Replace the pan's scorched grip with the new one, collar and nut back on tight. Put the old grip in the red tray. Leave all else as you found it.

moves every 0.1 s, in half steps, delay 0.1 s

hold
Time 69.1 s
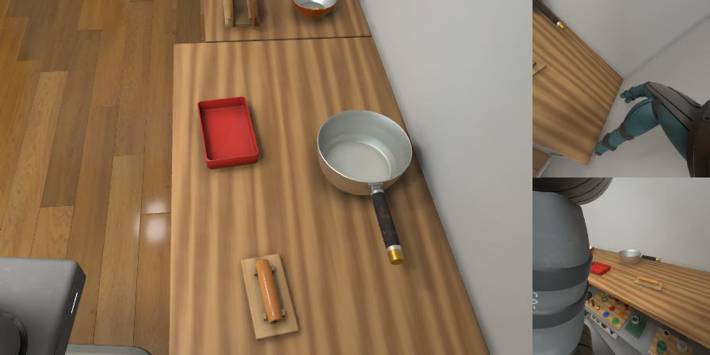C553 R481640257500600500600500496081t513490603i520589604m505590605e396609303

hold
Ri501500500
Rm501500500
Ri502500500m502500500
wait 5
R502506499
R502520499e500518500
R500536500e500536500
R500546500e500552500
R500540500e500546500
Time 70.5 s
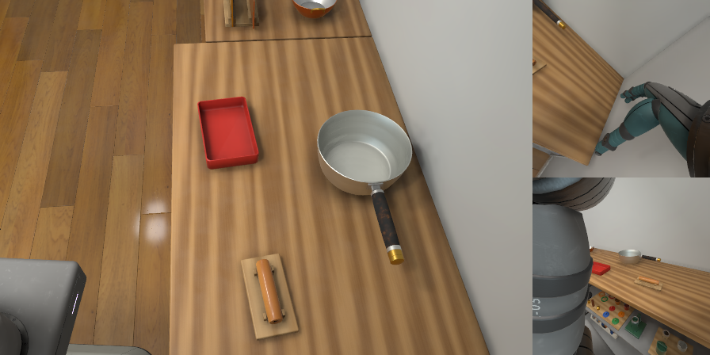C553 R481643257500600500600500496081t513490603i520589604m505590605e395612303

R502526499e502530499
hold
hold
R499500498
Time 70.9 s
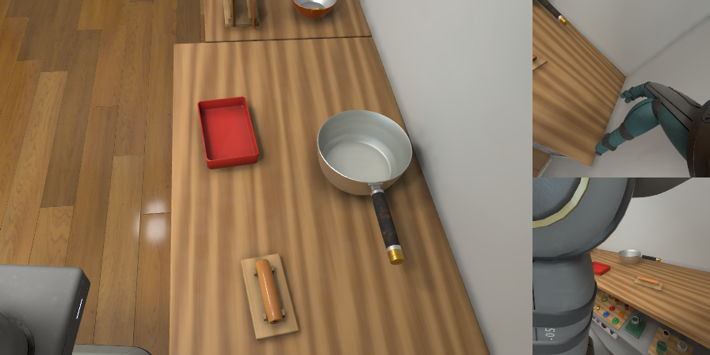C553 R481649257500600500600500496081t513490603i520589604m505590605e396618303

hold
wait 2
B503506504
B510518511
B518532520
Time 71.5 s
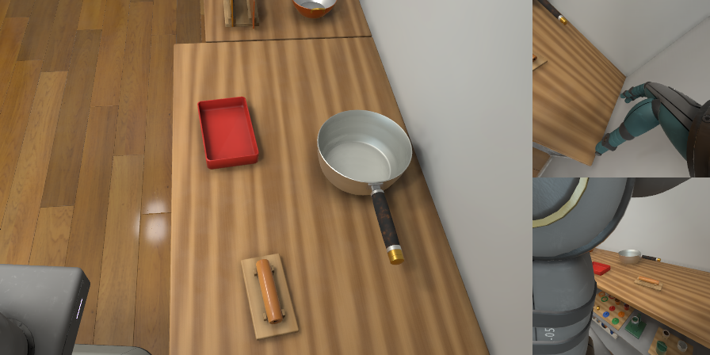C553 R481649257500600500600500496081t513490603i520589604m505590605e396618304

B523544527
B526551532
B526551532
B524545529
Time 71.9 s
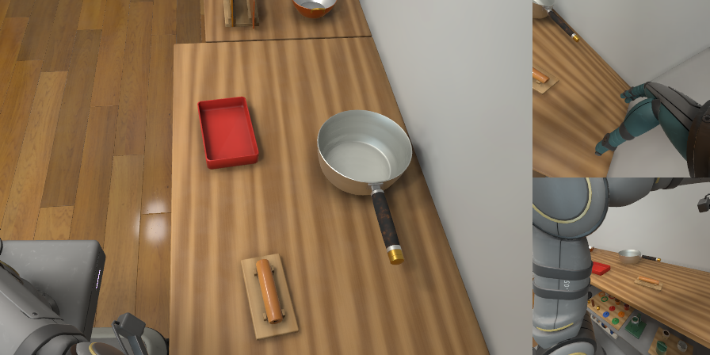C553 R494649281500600500600500503081t513490603i520589604m505590605e405618321

B519535522
B512521513
hold
hold
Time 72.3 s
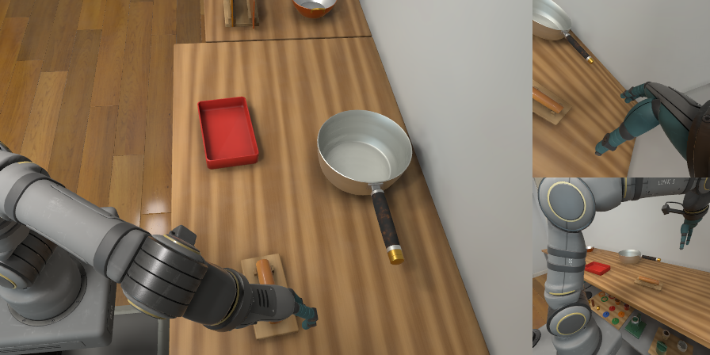C553 R505649305500600500600500510081t513490603i520589604m505590605e413618339

hold
hold
hold
hold
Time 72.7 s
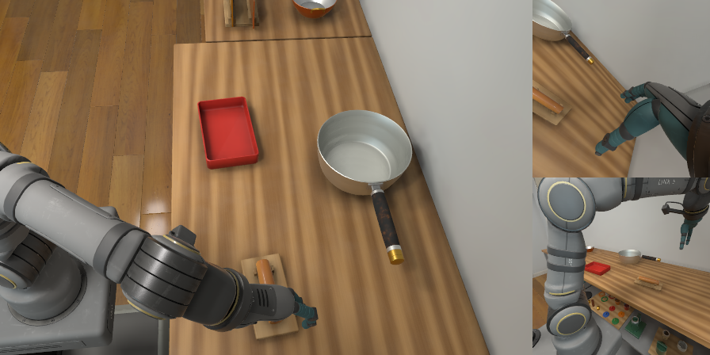C553 R504649304500600500600500510081t513490603i520589604m505590605e413618339

hold
R530516533501500498500t500504501i500492501m500495500
R560532569500500494500t500510501i500487501m500489500
R584546597502500491500t500511501i500487500m500488500
R590548602499500490500t500513500i500489500m500488500
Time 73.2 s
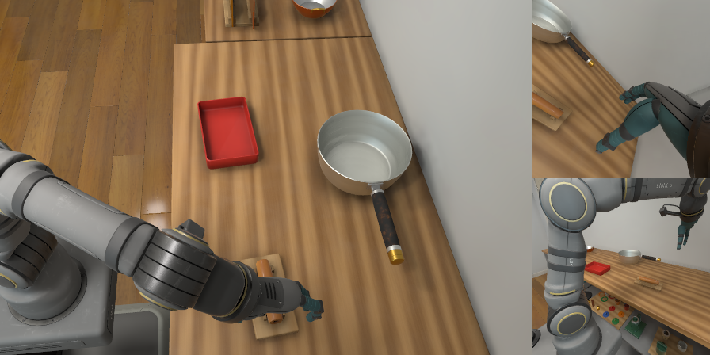C553 R508651309501600500600499510077t513494604i520581606m505585605e414618339

R590548602501500489500t500511500i500495500m500488500
R587546601501500489500t500510500i500495500m500495500
R587546601501500489500t500505500i500496500m500495500
R587546601501498489500t500506500
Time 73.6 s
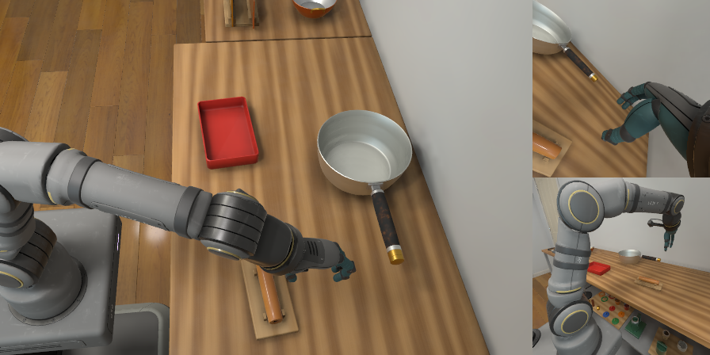C553 R524659327507600501599493510051t513508605i520571605m505571605e420619341

R587548601501498489500t501521497i499490499m500489498
R587548601501498489500t500504500i500498500m500498500
R587548601501500489500t500496500i500501500
R587548601501500489500
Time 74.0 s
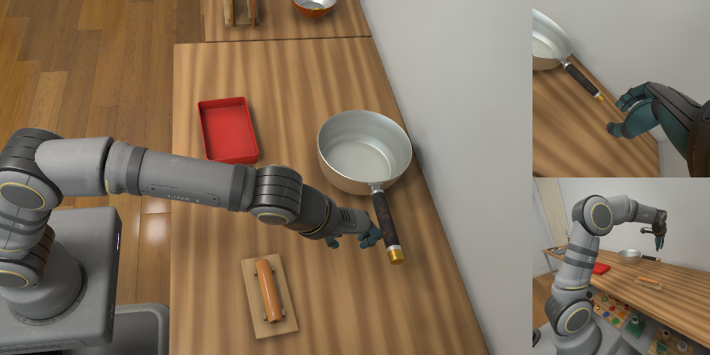C553 R539668345513599501599487510030t513521604i519563605m505564604e430623345

R587548599501500489500
R587548599501500487500t500497500
R589548598501500487500
R583544593501500489500
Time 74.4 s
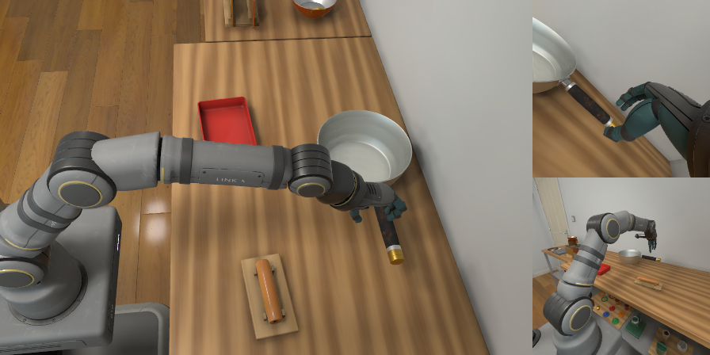C553 R555676363519598502598481510043t513512604i520567605m505567605e443633352

R557532565
R529516531501500496500
hold
hold
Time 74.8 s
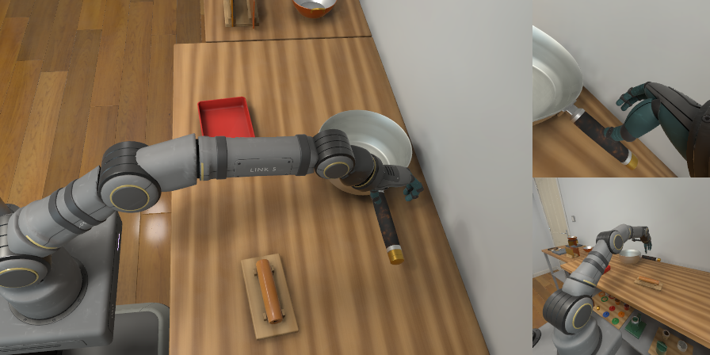C553 R566683376523597502597477510043t513511604i520567605m505567605e453645358

R499498496
hold
hold
hold
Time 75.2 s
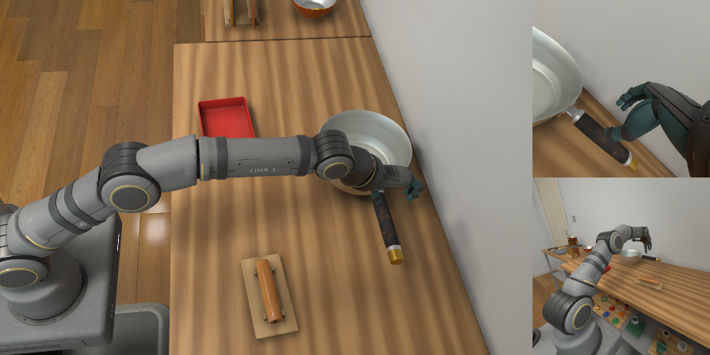C553 R566682376524597502597476510043t513511604i520567605m505567605e452645358

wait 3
R501498496
hold
hold
R499498498
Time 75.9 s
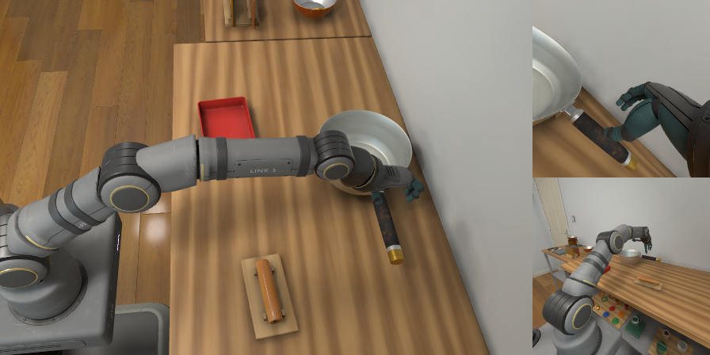C553 R566682376524597502597476510043t513511604i520567605m505567605e453645358

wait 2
R498520501
R496542501
R494558502
R496560501
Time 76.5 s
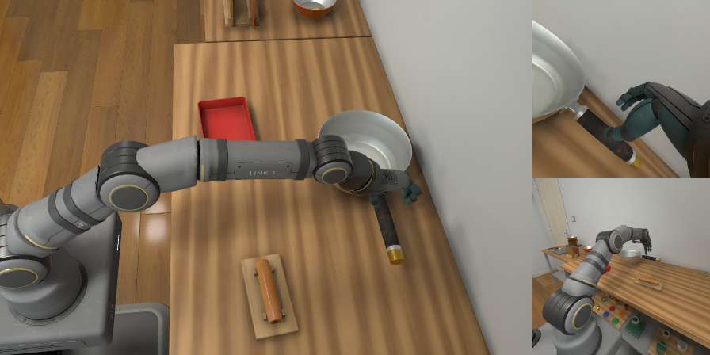C553 R566687376524597502597476510043t513511604i520567605m505567605e452645358

R498552499
R499542498
R499524498
hold
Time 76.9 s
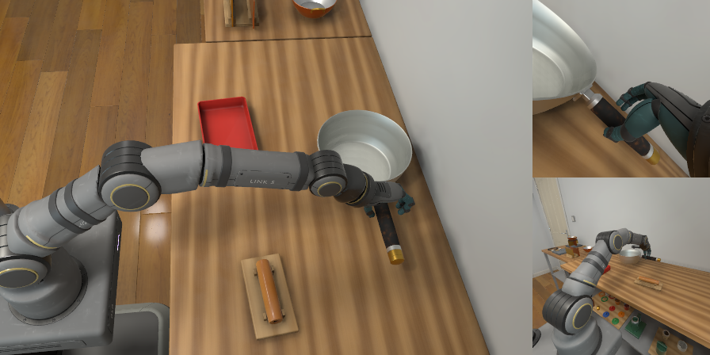C553 R565695376524597502597476510043t513511604i520567605m505567605e452645358

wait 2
Rt500503500i500497500m500497500
Rt500505500i500495500m500495500
Rt500505500m500495500
Rt500505500i500495500m500495500
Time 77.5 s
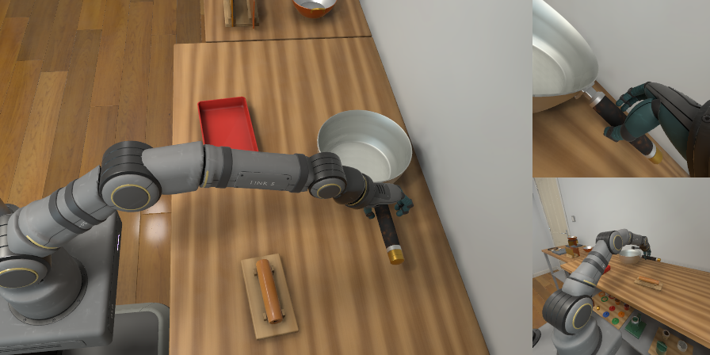C553 R565696376524597502597476510039t513513604i520565605m505565605e452645358

Rt500504500i500495500m500495500
Rt500501500i500495500m500495500
Rt500499500i500495500m500495500
Ri500495500m500495500
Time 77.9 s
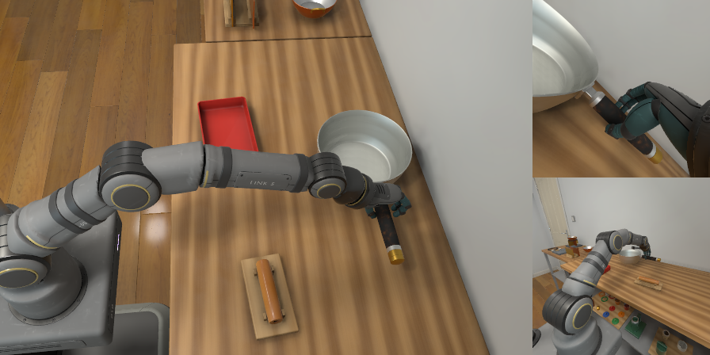C553 R565696376524597502597476510030t513517605i520559605m505559605e452645358

Rt500499500i500495500m500495500
Ri500495500m500495500
Ri500495500m500495500
Ri500497500m500499500
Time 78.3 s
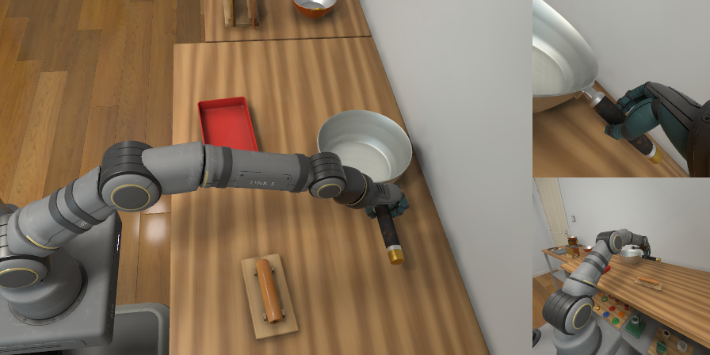C553 R565696376524597502597476510025t513515605i520553605m505553606e452645358

Rt501510498i500497499m500497498
Rt501519496i499495498m500494497
R496500501500502500500t502524493i499491496m500491495
R477500508500516500500t501522494
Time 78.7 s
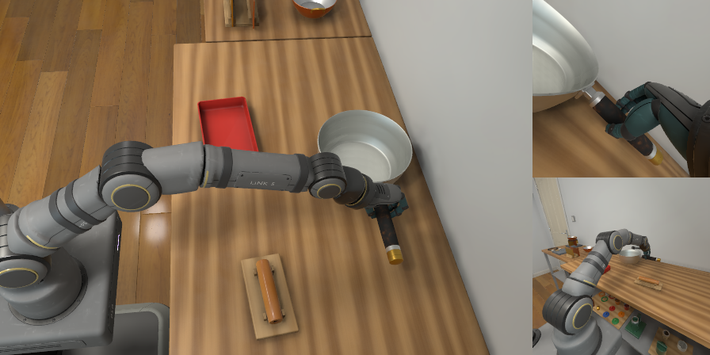C553 R565696376524597502597476510021t513518604i520551605m505551605e453645358

R454500514500530500500t502522494i498489496m499489495
R439498521500542500500
R433498520500546500500
R434498518500546500500
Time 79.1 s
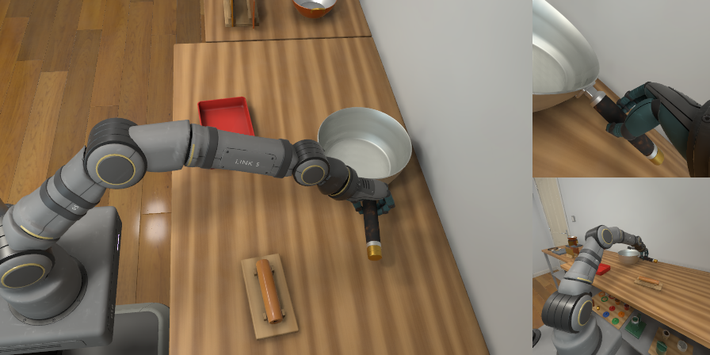C553 R558697378524597498597476493019t513519604i519551605m505551605e447641366

R434498518500546500500
R436498515500548500500
R436498515500548500500
R434498516500548500500
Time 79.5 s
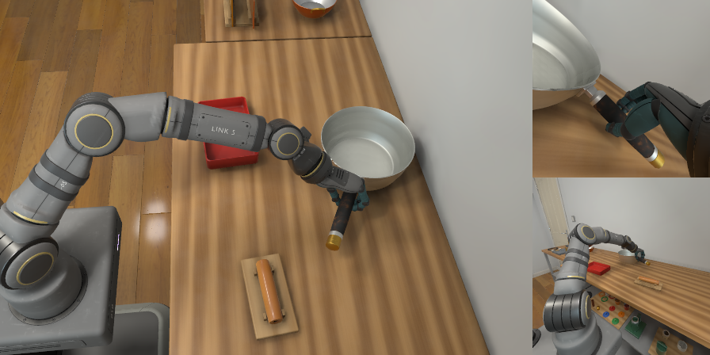C553 R547696381522597492591476467020t514519604i519551605m505550605e436640380

R432498516500546500500
R430496517500546500500
R429496515498546501500
R428498515498548501500
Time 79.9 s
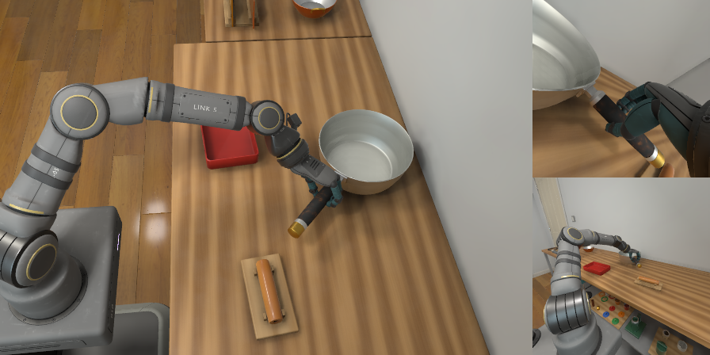C553 R535696384520597487578476443020t514518604i519551605m505550605e428642389

R426498516500548500500e468522534
R424498518500546500500t500522493m499490496e469520531
R421498521501546502500e472518526
R419498524501544502500
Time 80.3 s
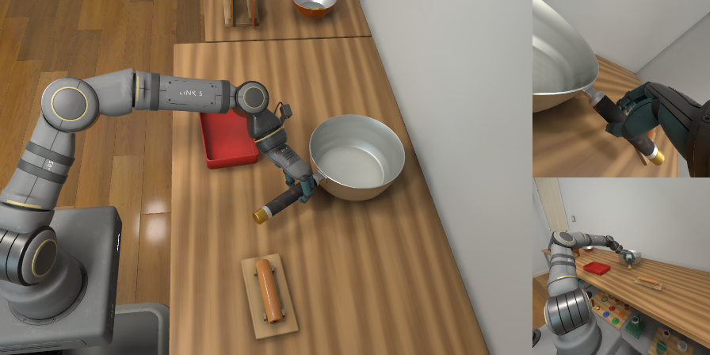C553 R521696387516597481559476423020t513519604i519551605m505551605e421646395

R418498526501544502500
R419498528500544500500
R419498530501542502500
R420498532501542502500
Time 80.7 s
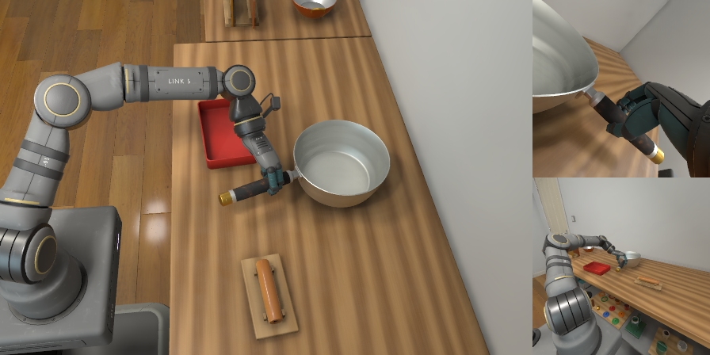C553 R507696392510597478536476410020t512519604i519551605m505551605e417648399

R423498535501538502500
R430498533501534502500
R442498530500528500500
R463498516500518500500
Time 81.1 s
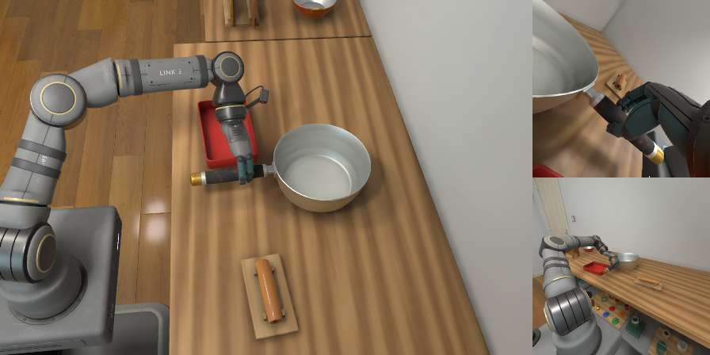C553 R493696398505597477516476404020t512519604i519551605m505551605e414650401

hold
R496496499501504502500
hold
hold
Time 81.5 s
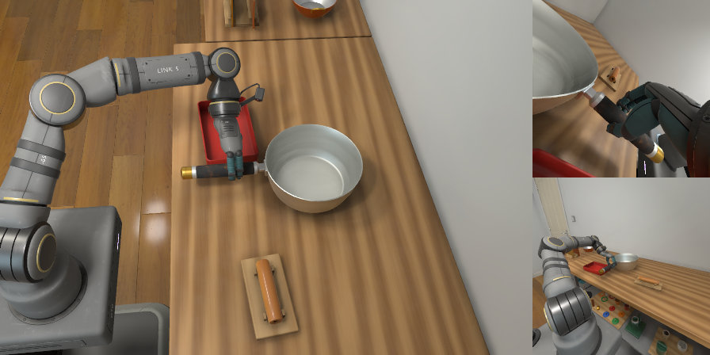C553 R490696400503597476509476403020t512519604i519551605m505551605e413651401

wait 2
Rt501511498i500495498m500495498
Rt501500500i500499500m500499500
Rt500499500i500501500m500501500
Rt500499500i499502500m500502500
Rt500499500i500502500m500502500
R499492498t500498500i500503500m500503500
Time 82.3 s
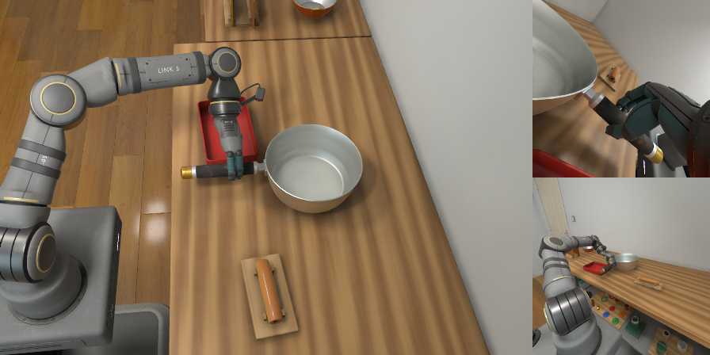C553 R490696400503597476509476403024t512516604i519552605m505553606e413651401

R499468498t500494500i500510500m500511500
R499444498t501490500i500513500m500514500
R501424498i500511500
R501422498t501498500
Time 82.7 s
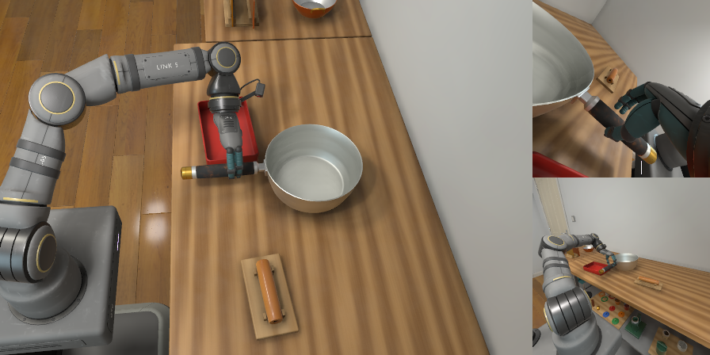C553 R490692400503597476509476403038t512511604i519561605m505562606e413649401

R501444498t500503500
Rt500504500
R502492499t500503500
hold
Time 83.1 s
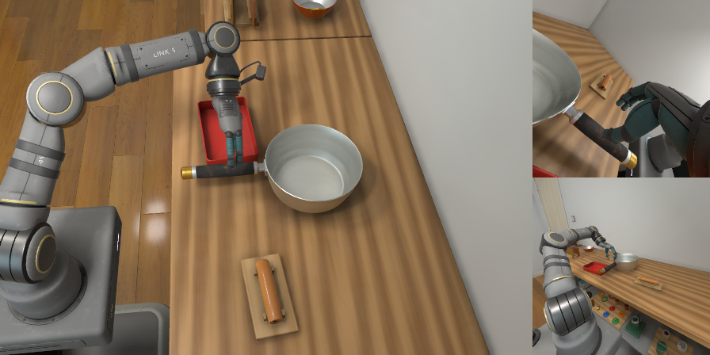C553 R490681400503597476509476403045t513509604i519567605m505568606e415646399

hold
hold
B495502500
B487507500
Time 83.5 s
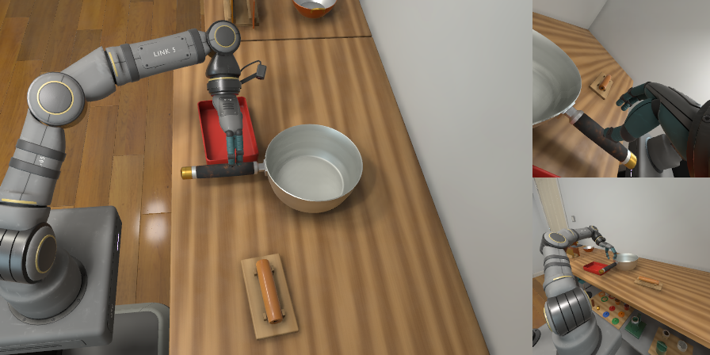C553 R490681400503597476509476403044t513511604i519567605m505568606e415647399

B476513500
B467518500
R496498499 B459522500
B452525500
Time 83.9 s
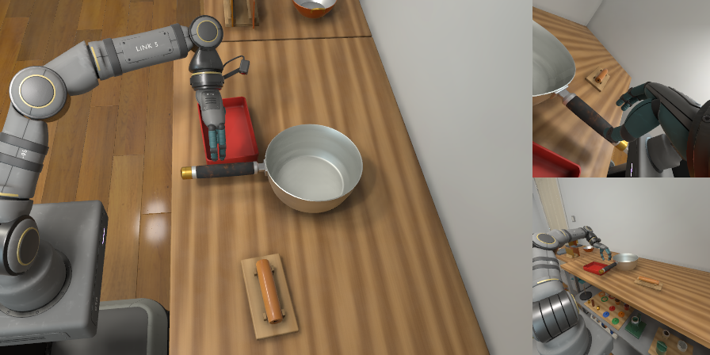C553 R479681405503597476509476403044t513511604i519567605m505568606e406647402

B445528500
B440531500
B438533501
B437534501
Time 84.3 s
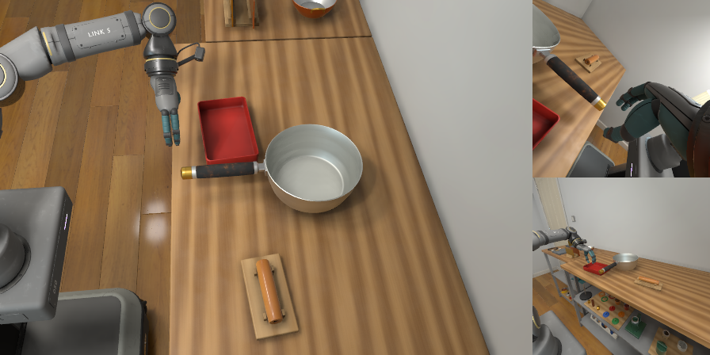C553 R455681414503597476509476403044t513511604i519567605m505568606e383647411

B437534500
B438533500
B442531500
B447528500
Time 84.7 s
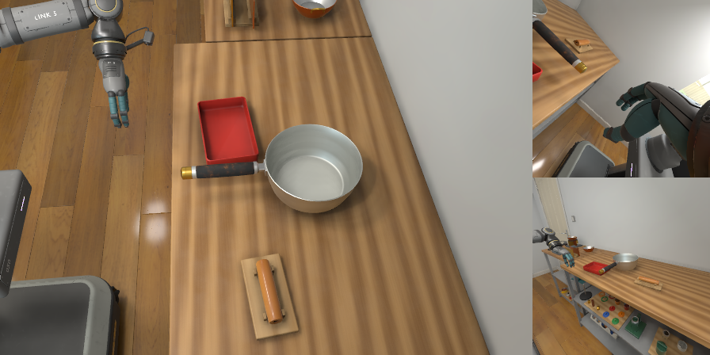C553 R428681425503597476509476403044t513511604i519567605m505568606e356647422

B453525500
B461521500
B469516500
B479511500
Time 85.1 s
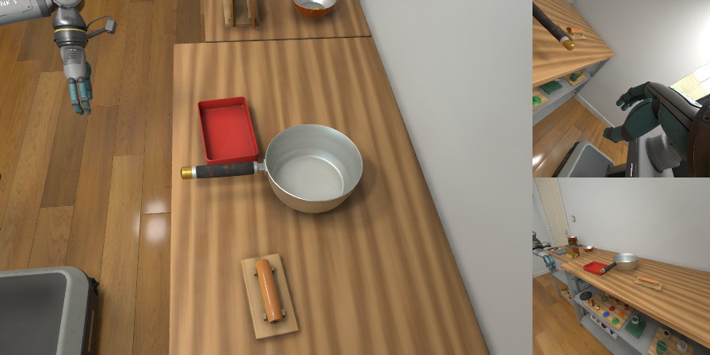C553 R409681433503597476509476403044t513511604i519567605m505568606e336646431

B489506500
hold
hold
hold
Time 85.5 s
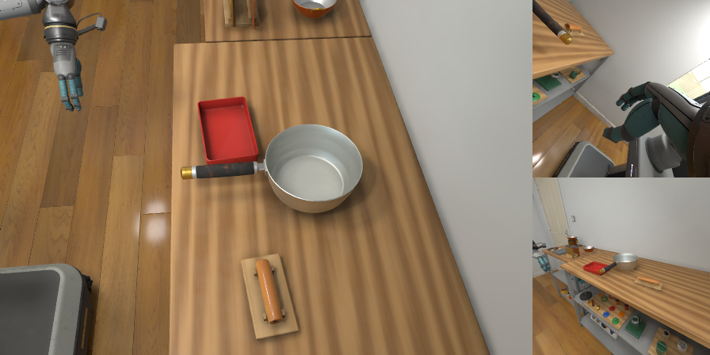C553 R405681435503597476509476403044t513511604i519567605m505568606e330647433

hold
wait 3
R505502495
R513508488503498503500
R527516478506494509500
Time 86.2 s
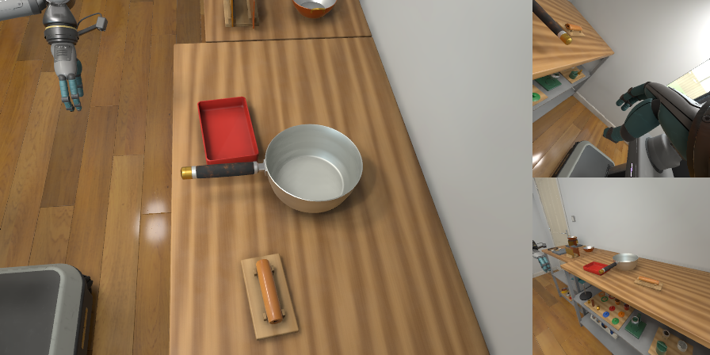C553 R405681435503597476509476403044t513511604i519567605m505568606e330647433

R541526466511490511500
R552536455516486514500e533484477
R561544444521482517500e539478469
R570550436524478518500e547474458
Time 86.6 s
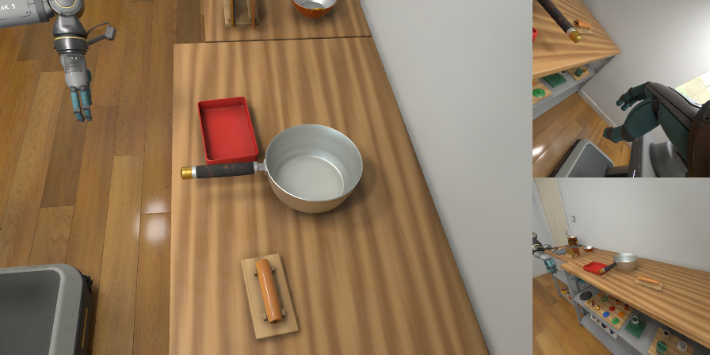C553 R411685430498598482516482403044t513511604i519567605m505568606e334646431

R574556428528474517500i501501500e549472452
R576562421533470514500e551470443
R579562416538464508500e549468435
R579558416538460502500e546466425
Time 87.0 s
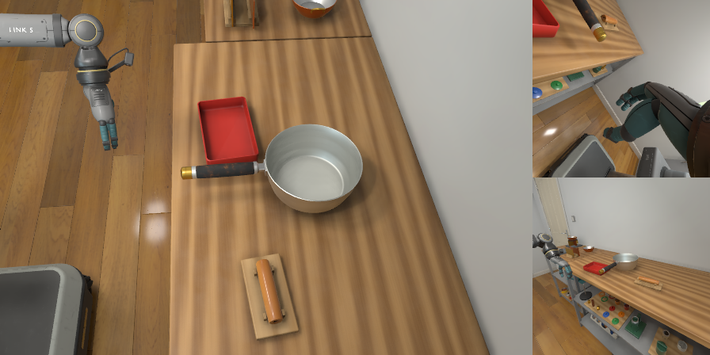C553 R423695419488599496531500405044t513511604i520567605m505568606e343641423

R578548415540456493500e540462417
R577536417538454486500e533460408
R575520416534452474500e521460401
R572502420529452463500e510460398
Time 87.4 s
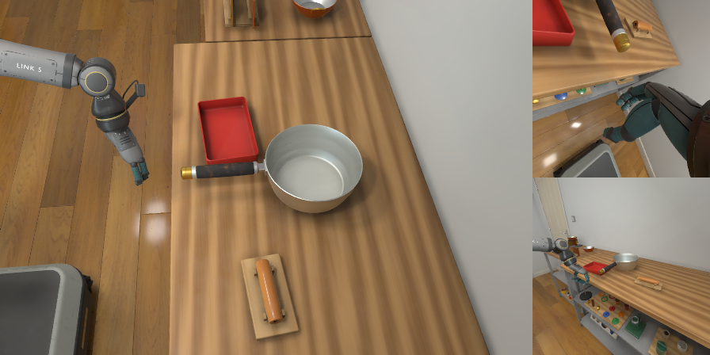C553 R437705405487598516554521418045t513511604i520568605m505568606e351635410

R567486426525454454500e498462399
R562476438521460447500e491466405
R552478455518468443500e489472414
R541488474517476441500e489482422
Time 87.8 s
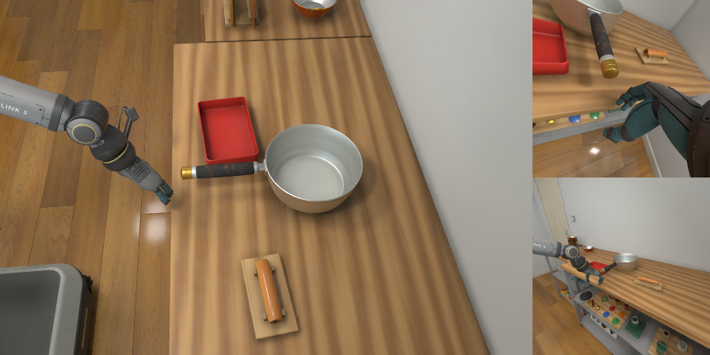C553 R450704393504595530578516440045t513511604i520568605m505568606e352629392

R530498496522486444500
R520504511528498449500
R510508522536510457500
R501512527547524467500e509510435
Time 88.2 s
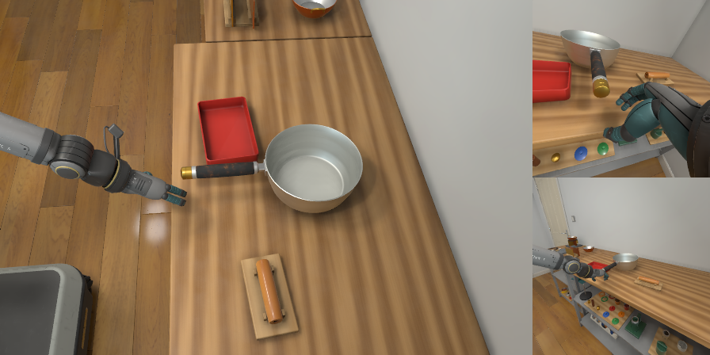C553 R457703391530585543586495449045t513511604i520568605m505568606e351627379

R496522530565536478500e517520431
R492530531585550492500e523532425
R489536534603558505500e526544420
R486532531618566516500e525550417
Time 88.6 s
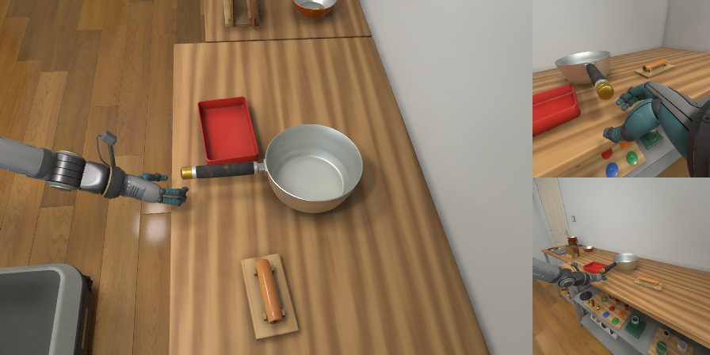C553 R457706397552560561574504433045t513511604i520568605m505568606e353630368

R484522525624570522500e521554416
R486508516623570525500e512556416
R484500510619568526500m499500500e505558418
R483494507613562527500e498560422
